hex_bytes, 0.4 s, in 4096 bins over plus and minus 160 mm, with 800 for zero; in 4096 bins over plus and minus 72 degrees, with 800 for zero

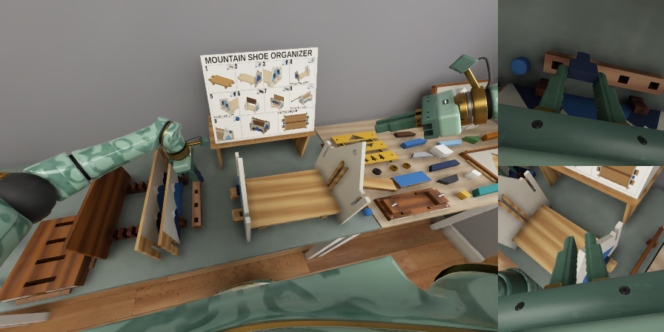R 338 267 343, -63 65 42, 56 0 83, 12. L -205 515 369, 13 99 3, 19 0 -98, 32. Base. Camera 628, 0 78 62, 100 0 0

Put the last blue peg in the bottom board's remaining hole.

800800800800800800E51800801800800800800B7B5C570E7FE
